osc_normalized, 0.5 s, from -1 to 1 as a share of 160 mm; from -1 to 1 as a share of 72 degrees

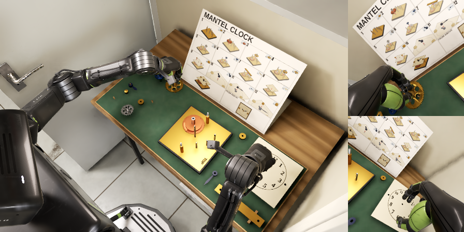R 498 -254 133, 0 -1 -100, 100 0 0, 42, tips 15 18 124, 24 75 125, 6 75 125, -10 40 66, -21 39 60. L 601 169 93, 0 1 -100, -100 0 0, 4, tips 16 -37 124, 24 -55 125, 6 -58 125, -10 -42 56, -22 -41 51. Base. Camera 153 -343 1007, 32 39 -87, 68 -73 -8

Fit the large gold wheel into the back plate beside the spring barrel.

[0.000, 0.000, 0.000, 0.000, 0.000, 0.000, 0.12, 0.000, 0.000, 0.000, 0.000, 0.000, 0.000, 0.000, 0.000, 0.000, 0.000, 0.000, 0.000, 0.000, 0.000, 0.000, -0.160, -0.297, 0.122, 0.000, 0.003, -0.032, 1.00, 0.000, 0.000, 0.000, 0.000, 0.000, 0.000, 0.000, 0.000, 0.000, 0.000, 0.000, 0.000, 0.000, 0.000, 0.000, 0.000, 0.000, 0.000]
